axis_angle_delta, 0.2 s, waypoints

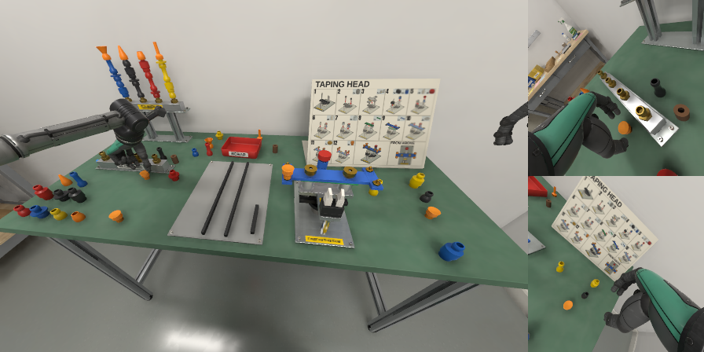R 527 -457 216, -1 0 -100, 99 17 -1, 40, tips 15 19 124, 23 74 126, 7 75 125, -10 41 66, -21 39 60. L 588 493 50, -1 1 -100, -25 -97 0, 46, tips 15 -16 124, 23 -77 126, 6 -77 126, -10 -40 66, -21 -39 60. Base. Head 7 31. Camera 164 11 409, 75 10 -65, 12 -99 -2

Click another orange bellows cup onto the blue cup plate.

right gripper: 4.0; thumb: 0.0 0.0 0.0; index: 0.0 0.0 0.0; middle: 0.0 0.1 0.0; ring: 0.0 0.0 -0.1; little: 0.0 0.0 0.0
left position: -0.1 0.2 -1.4; rotation: 0.08 -0.60 -0.80 0.1; gripper: 4.6; thumb: 0.1 0.0 0.1; middle: 0.0 0.0 0.0; ring: 0.0 0.0 0.0; little: 0.0 0.0 0.0
base: 0.0 0.0 0.0
